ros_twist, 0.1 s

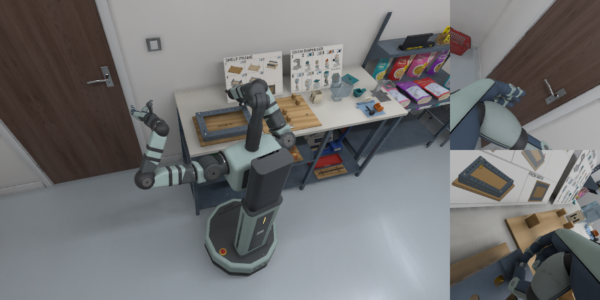R 518 -245 885, -1 1 -100, 17 -98 -1, 2, tips 15 29 90, 16 50 93, 5 37 59, -8 34 53. L 463 396 1181, 93 -38 -5, -34 -88 34, 81, tips 13 10 103, 18 -89 104, 3 -89 105, -11 -90 102. Base. Camera -610 530 2081, 55 -32 -77, -46 -89 4

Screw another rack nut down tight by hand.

right_twist: {linear: {x: 0.000, y: 0.000, z: 0.000}, angular: {x: 0.00, y: 0.00, z: 0.00}}
right_gripper: {position: 0.003}
right_thumb: {thumb_x: -0.002, thumb_y: -0.044, thumb_z: 0.013}
right_index: {index_x: -0.009, index_y: 0.050, index_z: 0.014}
right_middle: {middle_x: 0.000, middle_y: 0.000, middle_z: 0.000}
right_ring: {ring_x: 0.000, ring_y: 0.000, ring_z: 0.000}
left_twist: {linear: {x: 0.000, y: 0.000, z: 0.000}, angular: {x: 0.00, y: 0.00, z: 0.00}}
left_gripper: {position: 0.081}
left_thumb: {thumb_x: 0.000, thumb_y: 0.000, thumb_z: 0.000}
left_index: {index_x: 0.000, index_y: 0.000, index_z: 0.000}
left_middle: {middle_x: 0.000, middle_y: 0.000, middle_z: 0.000}
left_ring: {ring_x: 0.000, ring_y: 0.000, ring_z: 0.000}
cmd_vel: {linear: {x: 0.000, y: 0.000}, angular: {z: 0.00}}
